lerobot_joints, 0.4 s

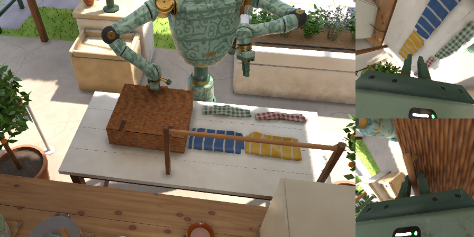R joints 49 75 -109 122 -126 63 146, 118 -314 164, -37 18 -91, 83 -38 -41, 20. L joints 87 32 -96 126 91 -107 39, 400 96 398, 44 0 -90, -90 0 -44, 16. Torso joints 599. Base. Camera 1571 -600 1474, -66 18 -73, 27 96 0
{"right_j1.pos": 49.0, "right_j2.pos": 75.2, "right_j3.pos": -108.9, "right_j4.pos": 121.9, "right_j5.pos": -126.3, "right_j6.pos": 63.2, "right_j7.pos": 145.9, "right_grip.pos": 18, "left_j1.pos": 86.8, "left_j2.pos": 32.4, "left_j3.pos": -95.6, "left_j4.pos": 126.2, "left_j5.pos": 91.1, "left_j6.pos": -106.7, "left_j7.pos": 39.4, "left_grip.pos": 15, "t1.pos": 598.8, "forward.pos": 0.0, "left.pos": 0.0, "turn_left.pos": 0.0}

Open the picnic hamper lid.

{"right_j1.pos": 49.1, "right_j2.pos": 75.1, "right_j3.pos": -108.8, "right_j4.pos": 121.7, "right_j5.pos": -125.9, "right_j6.pos": 63.3, "right_j7.pos": 145.5, "right_grip.pos": 10, "left_j1.pos": 86.8, "left_j2.pos": 32.3, "left_j3.pos": -95.6, "left_j4.pos": 126.0, "left_j5.pos": 91.1, "left_j6.pos": -106.6, "left_j7.pos": 39.3, "left_grip.pos": 15, "t1.pos": 598.7, "forward.pos": 0.0, "left.pos": 0.0, "turn_left.pos": 0.0}
